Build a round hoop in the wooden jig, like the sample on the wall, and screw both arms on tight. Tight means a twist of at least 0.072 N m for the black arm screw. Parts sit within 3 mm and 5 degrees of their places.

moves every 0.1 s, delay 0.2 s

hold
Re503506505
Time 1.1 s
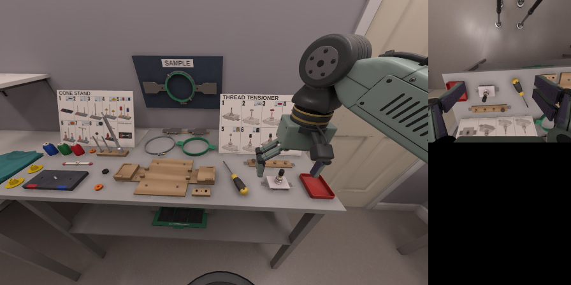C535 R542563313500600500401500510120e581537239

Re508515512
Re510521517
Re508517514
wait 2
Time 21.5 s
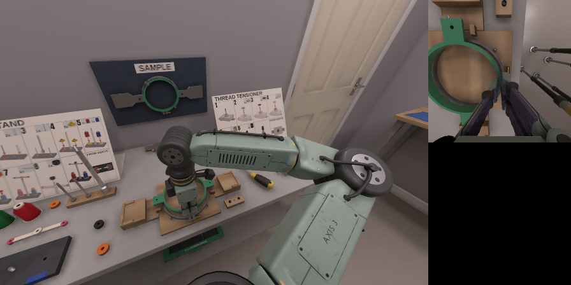C535 R478603312500600501537500407005e567553302

R500504500500501500500
R500508500
R500510500
R500509499500500500510
R500505499500500500508
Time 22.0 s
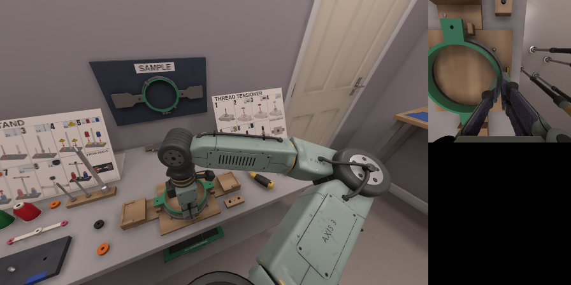C535 R478605313500600500537500407005e567553303

R500502500
hold
hold
hold
hold
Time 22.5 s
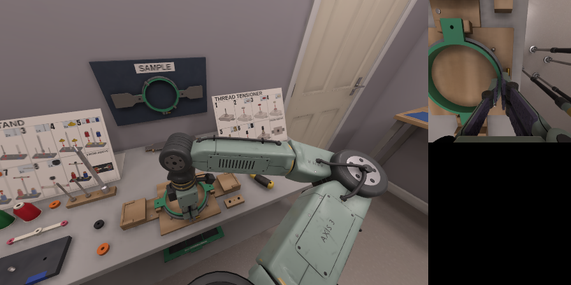C535 R478607312500600500537500407006e567555303

hold
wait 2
R500486500
R500474503501500500540
R498472517501500501540e495488500
R495480534501500501540e491491506
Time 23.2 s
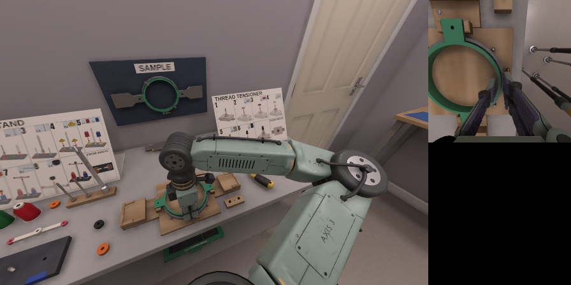C535 R478605312500600500537499407014e567554303

R492490551502500501540e487498514
R491498561503500501540e484503519
R490502566504500501500e482505521
R490503566504500501500e480505521
R490503566504500501500e478505521
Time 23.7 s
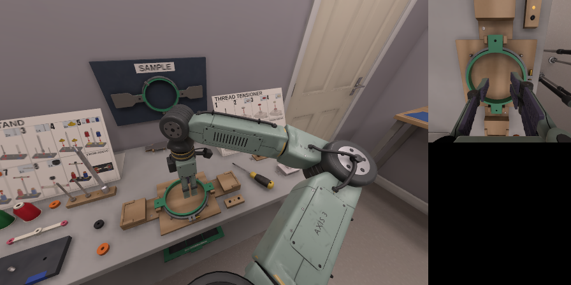C535 R475596332499600502537503407047e562551307

R491503567504500501500e476505521
R491503567505499501500e475505520
R490503567505499501500e473506520
R490503567505500502500e469505521
R490504566e466505520
